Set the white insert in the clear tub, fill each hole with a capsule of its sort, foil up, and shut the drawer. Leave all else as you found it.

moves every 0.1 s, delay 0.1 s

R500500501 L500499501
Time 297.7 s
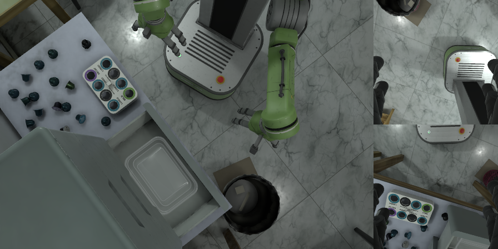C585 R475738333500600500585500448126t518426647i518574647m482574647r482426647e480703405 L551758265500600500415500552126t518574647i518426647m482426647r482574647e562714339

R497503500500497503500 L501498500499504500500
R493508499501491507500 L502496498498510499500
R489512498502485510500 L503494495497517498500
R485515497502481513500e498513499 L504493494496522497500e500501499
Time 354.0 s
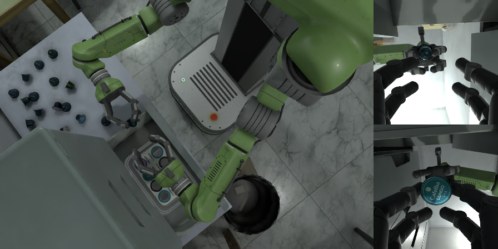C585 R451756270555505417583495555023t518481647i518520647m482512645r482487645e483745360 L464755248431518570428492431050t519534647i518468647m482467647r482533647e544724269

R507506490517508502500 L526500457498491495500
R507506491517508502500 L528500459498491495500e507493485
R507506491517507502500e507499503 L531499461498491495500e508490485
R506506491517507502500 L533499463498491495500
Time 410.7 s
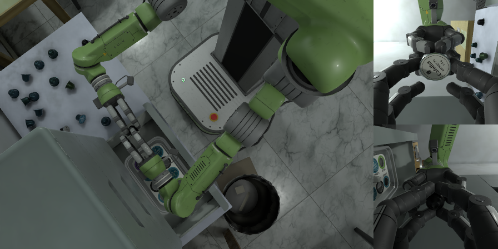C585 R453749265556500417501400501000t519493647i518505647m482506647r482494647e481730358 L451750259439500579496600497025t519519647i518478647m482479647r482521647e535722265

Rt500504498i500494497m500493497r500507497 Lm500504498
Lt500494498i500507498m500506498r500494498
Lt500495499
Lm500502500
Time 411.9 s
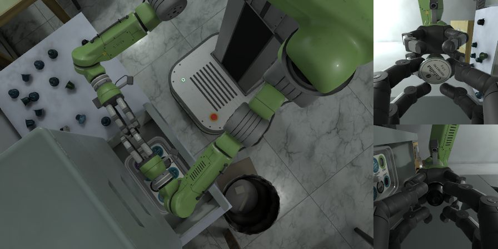C585 R452750266556500417501400501018t519483646i518517647m482517647r482483647e481730358 L451750259439500579496600497022t519518646i518480646m482487645r482514644e535722265

R485503515500496505500r500491500 L509503491497498494500
R483507515500493509500 L510505490495496490500
R482509513500490512500 L510507490493495487500
R482510512500488514500 L509508492492494486500
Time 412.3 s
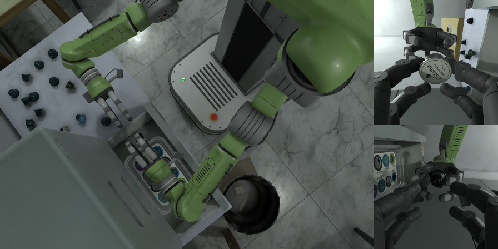C585 R445752272561506421511401501037t519473646i518526647m482526647r482474647e475729356 L455752255436511576508599492022t519518646i518480646m482487645r482514644e538722266

R482510511500488516500 L508508493492494485500
R483510511501489516500 L509508493492494485500
R483510511501488516500 L509509493492494485500
R483510511501488515500 L508509493493494485500
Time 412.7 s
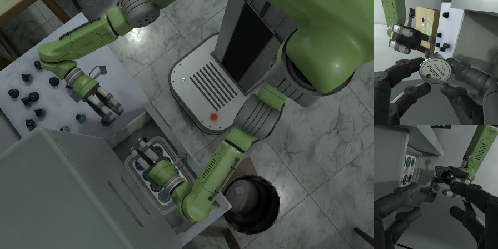C585 R437757277572521433533406506038t519473646i518527647m482527647r482473647e462726351 L459757251435535567531593482022t519518646i518480646m482487645r482514644e542720270

R483510511500489515500 L508508493492494485500
R484510511500489516500 L508508493492494485500
R484509511501488516500 L508509493492494485500
R484510510501488516500e481486491 L508509493492494485500
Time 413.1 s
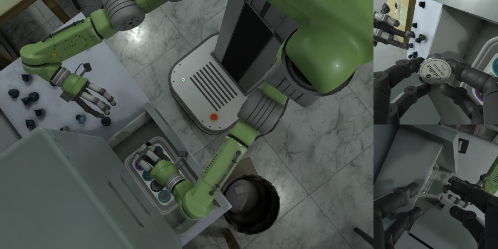C585 R429763282576538446552416514038t519473646i518527647m482527647r482473647e452722347 L462762247440557556554581476022t519518646i518480646m482487645r482514644e545718274

R484510510500488516500e484487492 L507509492492494484500
R484510511500488515500e487490493 L507509492492494484500
R484510511501489515500e489492494 L508509493492494485500
R484509511501489516500e492493495 L508508493492494485500
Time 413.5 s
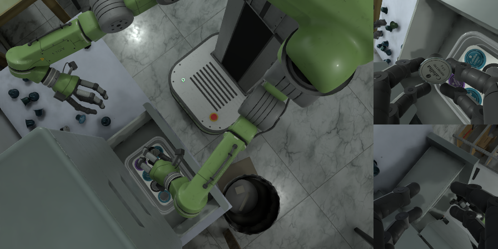C585 R422768287574554460566429525038t519473646i518527647m482527647r482473647e445717344 L466767243451576543574562474022t519518646i518480646m482487645r482514644e545716276

R485510511500488516500e494495495 L507509493492493485500
R484510511500488516500e496497496 L507509493492494485500
R484510511500489515500e498499497 L507509493492494485500
R484510510500489515500e500502498 L507509493492494485500
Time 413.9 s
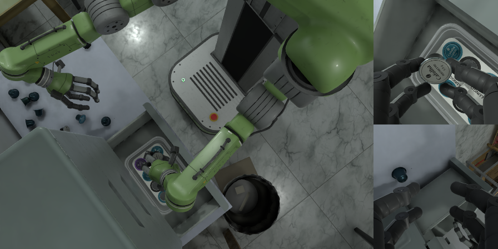C585 R414773292565571472575446538038t519473646i518527647m482527647r482473647e442714342 L469771239467590530588541476022t519518646i518480646m482487645r482514644e544715277

R485511511500488516500 L508510493492494485500
R485510511500488516500 L507510493492494485500
R486510511500489515500 L507509493492494485500
R485510511501489515500 L507509493493494486500
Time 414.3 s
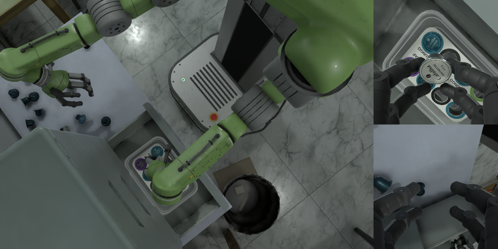C585 R407778296553583481577462550038t519473646i518527647m482527647r482473647e443718341 L472776236484597518596519480022t519518646i518480646m482487645r482514644e540714276

R485510511501488516500 L505507495494495489500
R485511511500488516500 L503504497495497493500
R486511511500488515500 L503502498498499496500
R486510511500488515500
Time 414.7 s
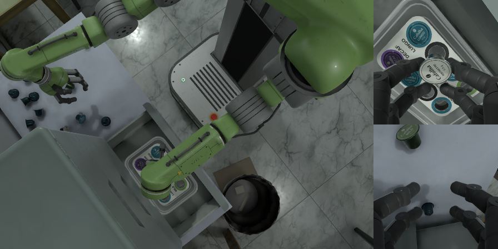C585 R398784302533594490573482566038t519473646i518527647m482527647r482473647e446725342 L475779233501600508599500487022t519518646i518480646m482487645r482514644e536714274

R485510511500489515500
R486511511500489515500 L501499501
R489509509500491512500
R493505506500494508500
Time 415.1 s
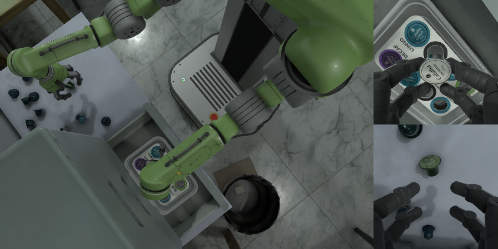C585 R391789306513599494563497578038t519473646i518527647m482527647r482473647e451732344 L475779233501600509599500487022t519518646i518480646m482487645r482514644e536714274

R497501504500497505500
R500500502
hold
hold
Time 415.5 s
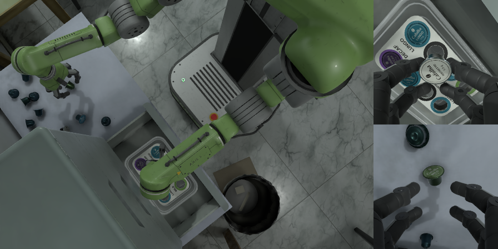C585 R389790308508600494560500580038t519473646i518527647m482527647r482473647e453735346 L475779233501600509599500487022t519518646i518480646m482487645r482514644e536714274

hold
hold
R502500499 L501500500
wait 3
R501501500500498500500 L501504501
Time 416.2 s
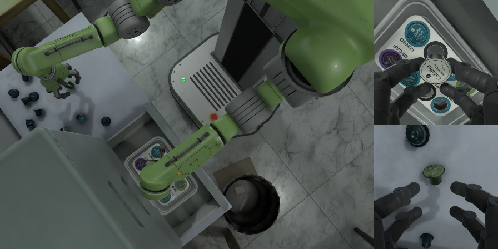C585 R389790307508600494560500580038t519473646i518527647m482527647r482473647e453735346 L475779233501600509599500487022t519518646i518480646m482487645r482514644e536714274

R502504499500495500500e499499499 L501510502e500509500
R502511499500493500500e499501499 L501516503e500513501
R502517499500493500500e499501499 L500519503e500513501
R502520499500495500500 L500518502
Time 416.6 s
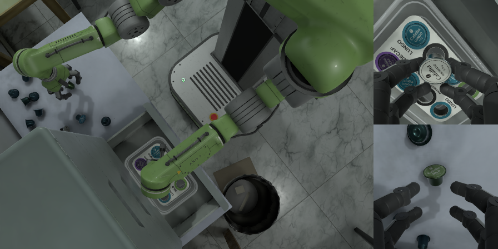C585 R390792307508600494556500583038t519473646i518527647m482527647r482473647e453735345 L475782233501600509599500487022t519518646i518480646m482487645r482514644e536717274

R502520500 L501514501t500497499i500505499
R501515501 L501510501t500499500i500502500
R501509500t500502500i500497500m500496500r500503500 L503511501t500501500i500499500m500497502r500501500
R501504499t500508500i500492500m500491500r500509500 L504510501t500501500i500499500m500495503r500502500
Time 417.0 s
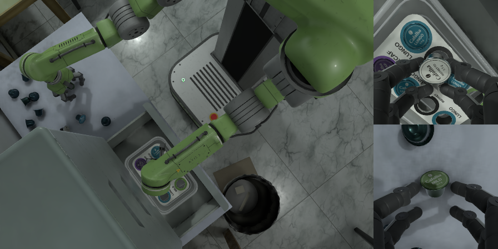C585 R390801307509599495551500586038t519473646i518527647m482527647r482473647e453736345 L474788234500600508599501486023t519518646i518480646m482490642r482514644e536720274

R501501499t500512500i500488500m500489500r500512500 Lt500502500i500498500m500493504r500503500
Rt500507500i500495500m500494500r500505500 Lt500503500i500498500m500492505r500503501
Rt500499500i500500499m500495500r500505500 Lt500506500i500494500m500484506r500507501
Rt500503498i500493497m500495498r500504498 Lt500507500i500493500m500477507r500510501
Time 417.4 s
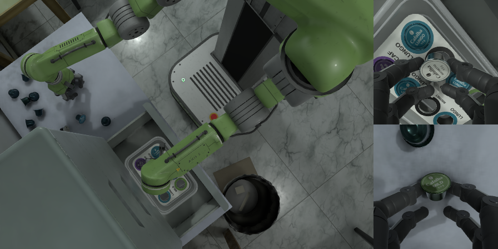C585 R390802307509600495551500586024t519481647i518521647m482517647r482483647e453736345 L473789234500600507599501486027t519521646i518478646m482491640r482516645e536720274

Rt500505498i500491497m500494497r500506497 Li500495500m500473508r500510501
Rt500506498 Lt500503500m500470508r500507501
R500499499 Lm500467508
R500493499r500501500 Lm500465508
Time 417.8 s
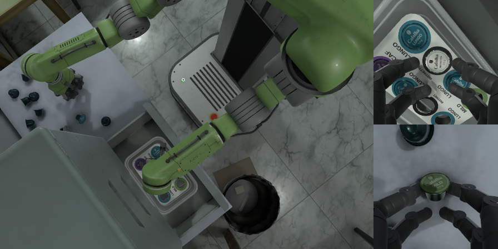C585 R390802307508600495551500586023t519480646i518520646m482511645r482488644e453736345 L474789234500600507599501487040t519528646i518472647m482486640r482526646e536720275

R502486499 L501504500m500487503
R510481497500503500500 L501492500m500508499r500501500
R521480493500507500500 L503485500m500514498
R535488487500512500500 L505475496500501500500
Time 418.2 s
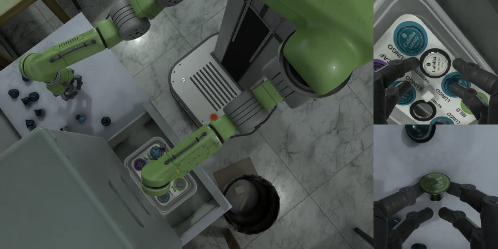C585 R391798306508600495553500585023t519480646i518520646m482511644r482489644e455736345 L474790234501600509599500487041t519528646i518471647m482460648r482528646e536720274

R545498482500515500500 L507469490499504500500t500504500i500496500m500502499r500504500e500496497
R549503479500517499500 L512472480498509501500t500507500i500494500m500496500r500507500e501502495
R547504480500517499500 L518479471498513502500e502502493
R534504486500512499500 L522483466498516502500e503500491
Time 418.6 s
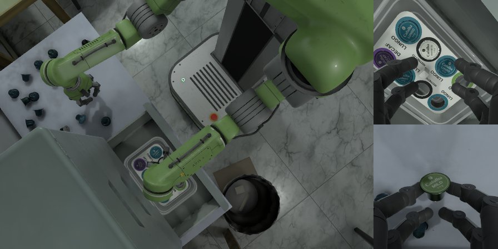C585 R409795299506600493570500572023t519480646i518520646m482511644r482489644e468739348 L478778229501600507598501480048t519532646i518468647m482468646r482531646e537719274

R520504492499506499500 L523484464497517502500e502500490
R512508496499504499500 L523485464496517501500i500499500e502501489
R509512497500503500500 L523484464496518501500
R505513499 L524484464496518502500
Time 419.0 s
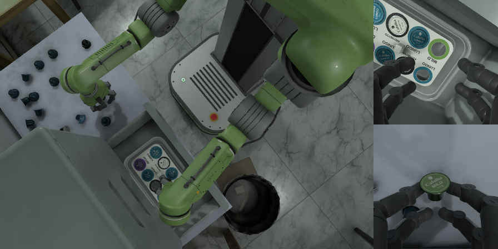C585 R420798294506599492578500562023t519480646i518520646m482511644r482489644e475741350 L487771213499600503590502456053t519535646i518466646m482465647r482535646e538719269

R502511500t500505499i500495499 L525484463496518502500
R501506500t500502500i500498500 L524485464496518502500
R500502500t500499500i500501500m500501500r500499500 L524485464496517502500
R500500501t500498500m500502500r500498500 L524485464496517502500
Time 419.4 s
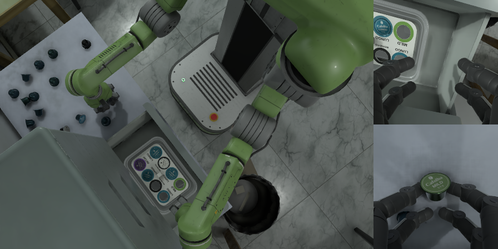C585 R421802294506600492579500561024t519480647i518520647m482511644r482489644e475743350 L498765197495600499574502433054t519535646i518465646m482465647r482535646e539718262

Rt500498499i500502499m500503500r500497500 L522485467496517502500
Rt500497499m500503500r500497500 L517488474497513501500
R500499501499500499500t500495500i500506500m500508501r500492501 L512492483498508500500
R499497502493500495500m500511502r500489502 L506495493498504500500
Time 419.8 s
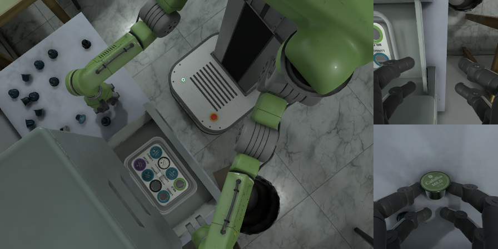C585 R421802294506600492579500561028t519478646i518522646m482513644r482486644e475743350 L507759182492600496556501417054t519535646i518465646m482465647r482535646e541717254

R499494503488500491500i500503501m500510502r500490502 L502498499
R499493505485500489500m500507501
R498493505485500489500r500496500
R498493504485500489500m500503500r500498500
